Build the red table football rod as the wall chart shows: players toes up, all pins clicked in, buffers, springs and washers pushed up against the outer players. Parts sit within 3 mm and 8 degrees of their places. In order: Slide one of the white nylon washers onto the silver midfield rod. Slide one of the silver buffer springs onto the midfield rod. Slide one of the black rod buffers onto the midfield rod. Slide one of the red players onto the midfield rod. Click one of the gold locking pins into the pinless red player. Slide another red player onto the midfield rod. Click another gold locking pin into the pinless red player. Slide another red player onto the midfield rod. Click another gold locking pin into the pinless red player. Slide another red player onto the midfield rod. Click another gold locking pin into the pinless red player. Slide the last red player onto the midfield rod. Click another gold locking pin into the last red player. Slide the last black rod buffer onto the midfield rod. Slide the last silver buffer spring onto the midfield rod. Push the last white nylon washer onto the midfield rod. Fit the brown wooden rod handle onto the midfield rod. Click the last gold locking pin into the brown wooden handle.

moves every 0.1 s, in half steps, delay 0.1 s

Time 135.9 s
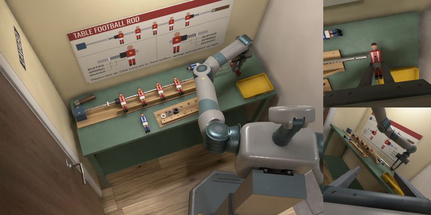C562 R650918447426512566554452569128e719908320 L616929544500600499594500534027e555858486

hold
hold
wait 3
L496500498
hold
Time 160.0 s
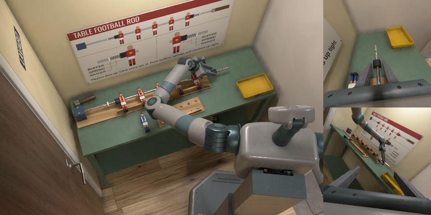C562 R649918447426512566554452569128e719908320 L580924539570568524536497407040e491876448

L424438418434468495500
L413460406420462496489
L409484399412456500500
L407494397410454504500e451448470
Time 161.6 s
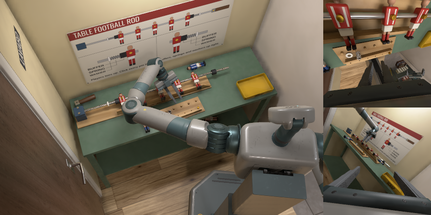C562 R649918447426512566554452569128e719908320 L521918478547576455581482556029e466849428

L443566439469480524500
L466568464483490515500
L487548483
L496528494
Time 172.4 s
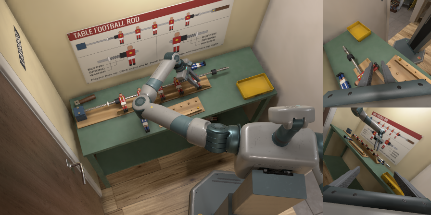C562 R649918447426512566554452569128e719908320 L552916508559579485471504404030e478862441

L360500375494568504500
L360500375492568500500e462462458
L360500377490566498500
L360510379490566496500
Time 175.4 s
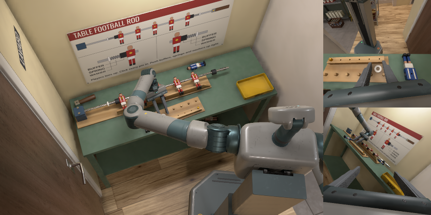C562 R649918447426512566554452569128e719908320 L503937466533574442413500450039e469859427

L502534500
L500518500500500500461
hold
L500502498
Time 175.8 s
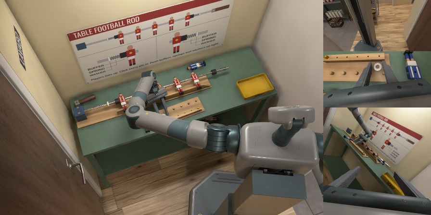C562 R649918447426512566554452569128e719908320 L504941467534574442413500450039e470861427

hold
hold
hold
L500496498
L502476498
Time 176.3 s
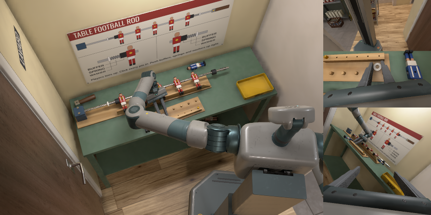C562 R649918447426512566554452569128e719908320 L503941467534574442413500450029e470861427

L502450500500498502500
L512414507498486508500
L523390515495472516500e477446489
L545386530489450525500e482448497
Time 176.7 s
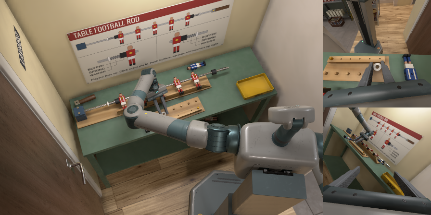C562 R649918447426512566554452569128e719908320 L505931468534575444416497445029e467856426

L562400543482430535500
L577428556478416539500
L585452562474410539500
L591474565472408539500
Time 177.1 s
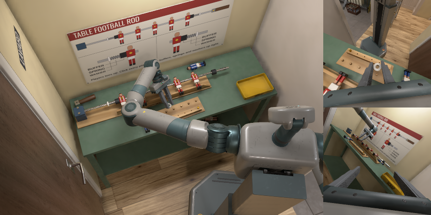C562 R649918447426512566554452569128e719908320 L514918474539577450442478421029e466852427

L593488567472406537500
L595496569470406535500
L593500569468404532500
L593500569467404528500
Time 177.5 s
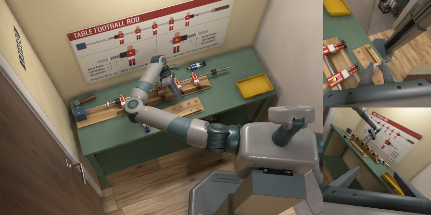C562 R649918447426512566554452569128e719908320 L530916487547579461501455411029e470854434

L593500569467404526500e524510535
L593500569465404522500e524508535
L593500569463404520500
L593500569461404518500
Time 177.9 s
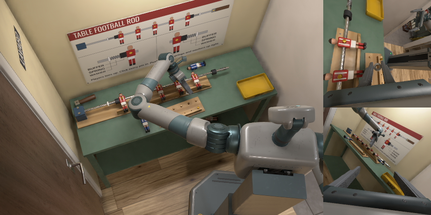C562 R649918447426512566554452569128e719908320 L543916497553580471545444430029e473855438

L593498569459404514500
L593498569459406512500
L591500569458406508500
L591498569456406506500
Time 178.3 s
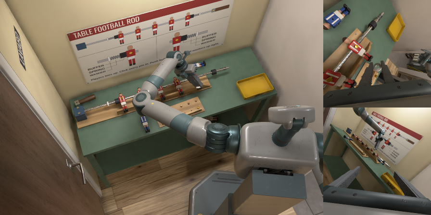C562 R649918447426512566554452569128e719908320 L558916508558579482576439476029e479858444

L591498569454406504500e534508538
L591498569454406500500
L591498569452406498500
L591498569452406494500
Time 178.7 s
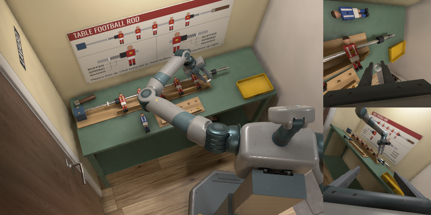C562 R649918447426512566554452569128e719908320 L572916519563577494575442532029e485860451

L591498569450408492500
L589498568451408488500
L591496569449410485500
L591498569449410481500
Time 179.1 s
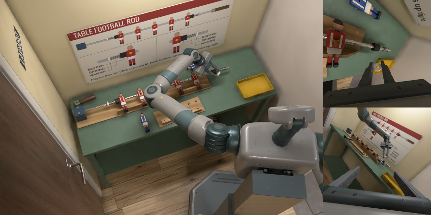C562 R649918447426512566554452569128e719908320 L587916530566574506544455578029e492862457

L591498571449412479500e554512539
L594506573447414475500e562516539
L598516575449418473500
L594542573457430476500
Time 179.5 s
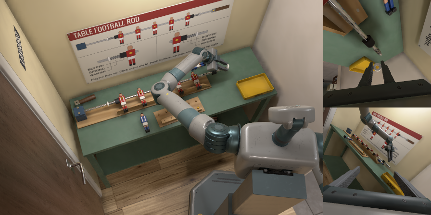C562 R649918447426512566554452569128e719908320 L602916542569570517496480598029e501865463

L585566562467446482500
L558578543481466489500
L531576522
L510554506
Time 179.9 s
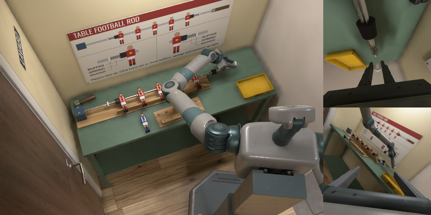C562 R650918447426512566554452569128e719908320 L615927552570567525467500594029e516872469

hold
hold
L502504498
hold
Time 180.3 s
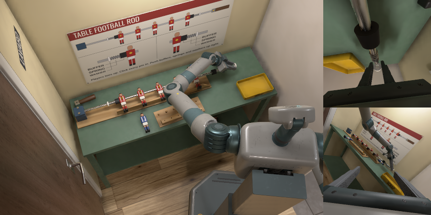C562 R650918447426512566554452569128e719908320 L615931552570567526466500594029e517874468

L500500498
hold
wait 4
L482500491
L465500486
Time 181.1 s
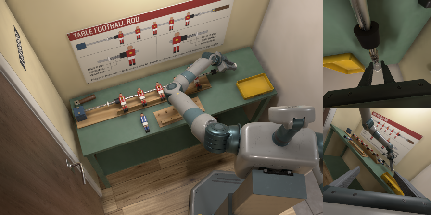C562 R650918447426512566554452569128e719908320 L615931552570567525466500594029e517874468

L451500482
L449498479
L457498482
L463500482
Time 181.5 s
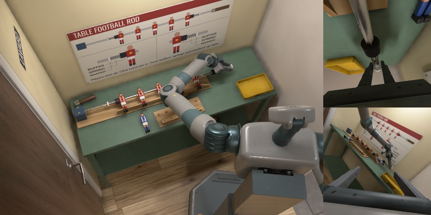C562 R649918447426512566554452569128e719908320 L608931550570567526466500594029e512874465

L455500482e463492482
L441500477
L425498472
L415498468
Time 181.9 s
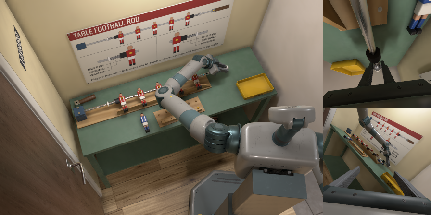C562 R650918447426512566554452569128e719908320 L600931547570567526466500594028e506873462

L412498466
L410500463
L410500463
L412500466
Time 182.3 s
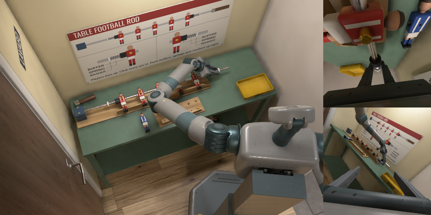C562 R649918447426512566554452569128e719908320 L586931542570567526466500594028e496872455

L423500470
L437500477
L455500482
L467500486
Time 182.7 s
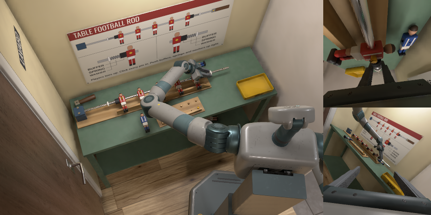C562 R649918447426512566554452569128e719908320 L574931538570567526466500594028e488871448

L480500491
hold
hold
hold
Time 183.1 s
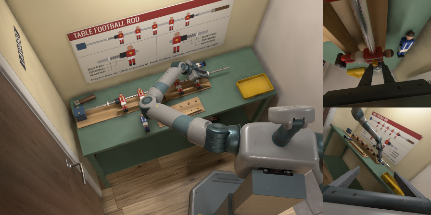C562 R649918447426512566554452569128e719908320 L571931536570567525466500594028e485870445

L500498498
hold
L500498498500500500511
hold
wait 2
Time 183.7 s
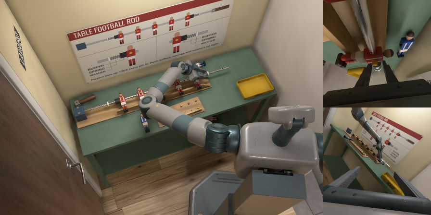C562 R649918447426512566554452569128e719908320 L570931536570567525466500594039e485870445

L500484498e494484504
L498454496
L477426487508508506500
L439412469517518517500
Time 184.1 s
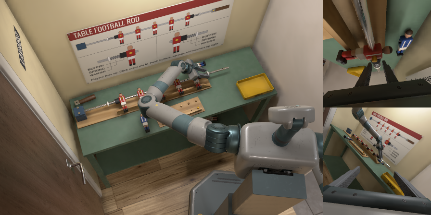C562 R649918447426512566554452569128e719908320 L570927536570567525466500594039e485868446

L402418453528532531500
L377442442540548544500
L367464437545560552500
L363482437547570556500
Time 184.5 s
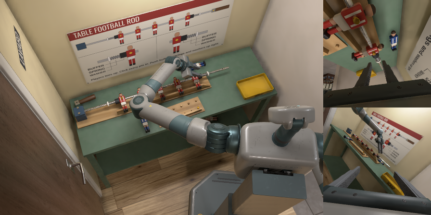C562 R649918447426512566554452569128e719908320 L553915528560576525490476597039e473855437

L363488437545574558500
L363490437541578558500
L363492437535580558500
L361492437531582558500
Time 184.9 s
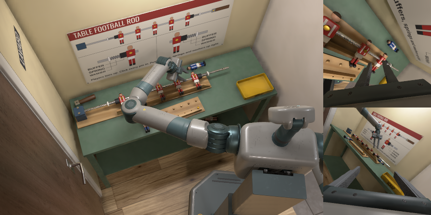C562 R649918447426512566554452569128e719908320 L531913519544587523540458581039e465846427

L361492437527584557500
L361490437523586557500
L363490437519588557500
L363488437513590557500
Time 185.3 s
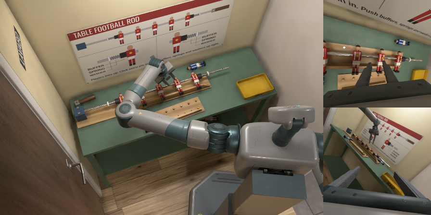C562 R649918447426512566554452569128e719908320 L511912510528594521578465551039e461840420

L363488435509590555500
L361488435503592554500
L361488435499592552500
L361488437495592552500
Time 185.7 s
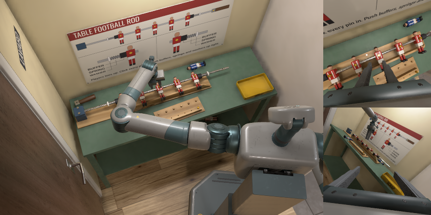C562 R649918447426512566554452569128e719908320 L489910500508598517600491504039e457832410

L363486437490592550500
L363486437486592549500
L361484435480592549500
L359484435476590549500
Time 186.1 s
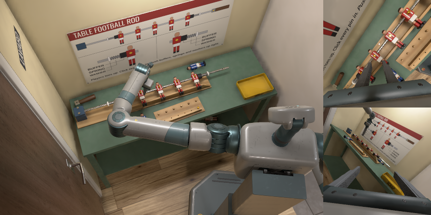C562 R649918447426512566554452569128e719908320 L466908490489599513587516454039e455826402

L357484433474582543500
L359488435474570535500e494468452
L373494440479550525508
L398504451487530517500
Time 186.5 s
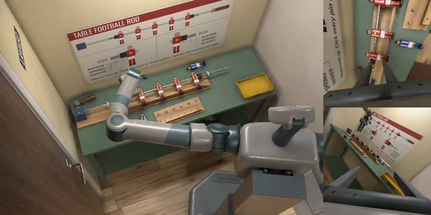C562 R649918447426512566554452569128e719908320 L444906480471595508554523419039e454820394

L432510465494516510500
L461508480
L484504491
hold
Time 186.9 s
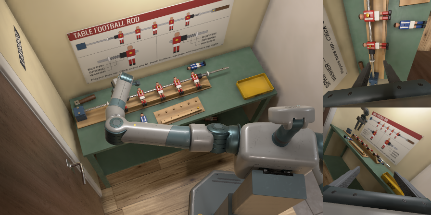C562 R649918447426512566554452569128e719908320 L432907475467594508544522413047e454817389

hold
hold
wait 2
B502504498
B506516493
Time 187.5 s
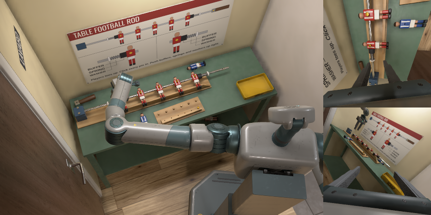C562 R649918447426512566554452569128e719908320 L432907475467594508544523413047e454817389

B512530486
B516538483
B516537484
B511526489
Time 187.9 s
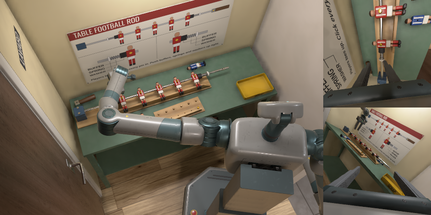C562 R638918453429512570557452567128e703908323 L423908491468594509540522411047e441817404

hold
hold
hold
hold
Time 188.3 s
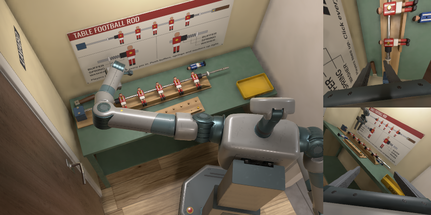C562 R638918454430512570558452566128e700908324 L423907493467594509540523411047e439817407

hold
hold
hold
hold
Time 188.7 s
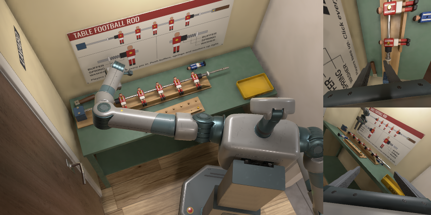C562 R637918454430512570558452566128e700908323 L422907493467594509540523411047e439817407

hold
hold
hold
hold
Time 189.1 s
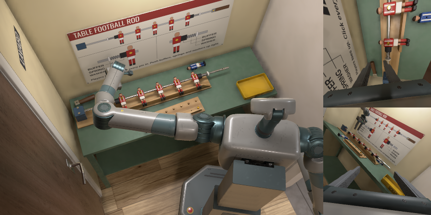C562 R638918454430512570558452566128e700908323 L422907493467594509540523411047e439817407

hold
L468512496
L434524495500498500500
L396540491
L376546490500496500500
L362550489500496500500
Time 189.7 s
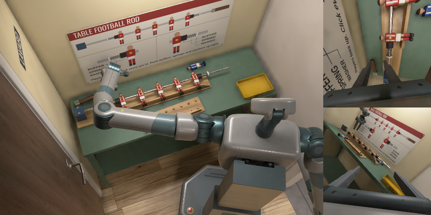C562 R638918454430512570558452566128e700908323 L414910493468594509540522411047e439817408

L358552489502494502500
L356554489502494502500
L358556489
L368556489500496502500
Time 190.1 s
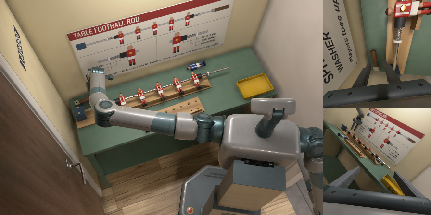C562 R638918454430512570558452566128e700908323 L392919491468594508543522412047e440822413

L386556490
L418556492
L450552494
L476538497
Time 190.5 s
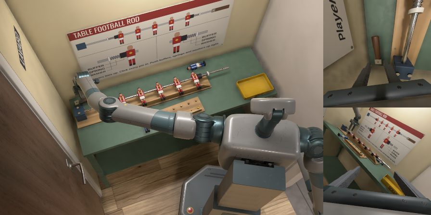C562 R637918454430512570558452566128e700908323 L373928490468595507545522413047e442833423

hold
hold
hold
hold
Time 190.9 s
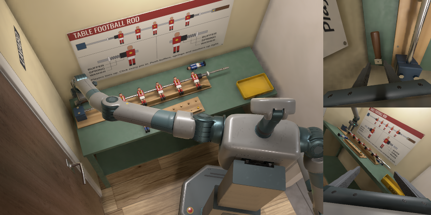C562 R637918454430512570558452566128e700908323 L369933490467594507544522413047e444837426

hold
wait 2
L504512500
L504524500
L504534500
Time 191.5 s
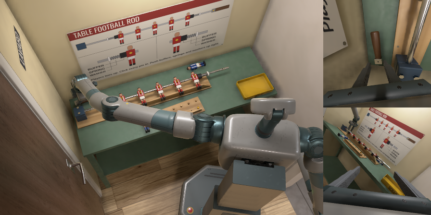C562 R638918454430512570558452566128e700908323 L369933490467594507544522413047e444837426

L502536500
L502536500502502500500
L502534498
L502526498
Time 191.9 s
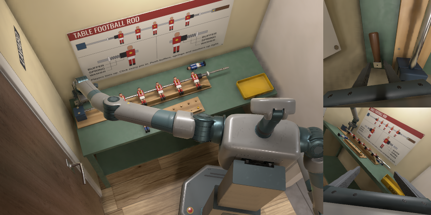C562 R638918454430512570558452566128e700908323 L370940490467594508544522413047e445842429

L500514500500500500460
L500504500500500500460
L502500500500500500460
L504504500500500500490
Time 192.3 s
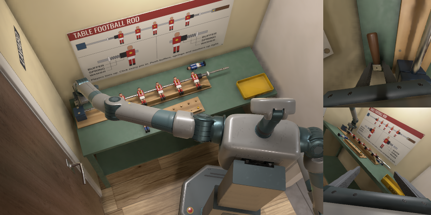C562 R638918454430512570558452566128e700908323 L370941490467594508544522413033e445843429

L502508502500500500490
L500510502500500500490
L502504502500500500490
L502480502
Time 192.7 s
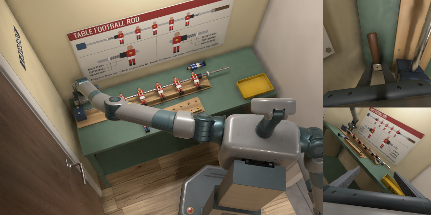C562 R638918454430512570558452566128e700908323 L370941490467594507544522413032e445843429

L506450504
L524410507
L548376510500502500500
L587378518498502498500
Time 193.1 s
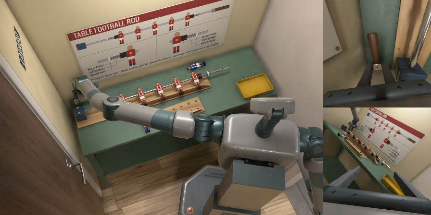C562 R637918454430512570558452566128e700908323 L371933491467594507544522413032e442834424

L621402528496502498500
L646438535494502496500
L660466540494504496500
L668484540494504496500
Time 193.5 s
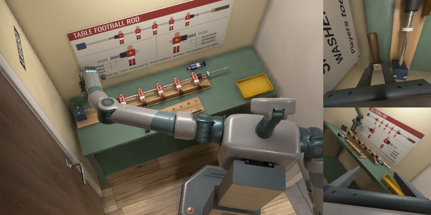C562 R638918454430512570558452566128e700908323 L387919494467594506543521412032e441826418

L670492541494504496500
L670496541492504496500
L670496541492504496500
L672498541492504496500
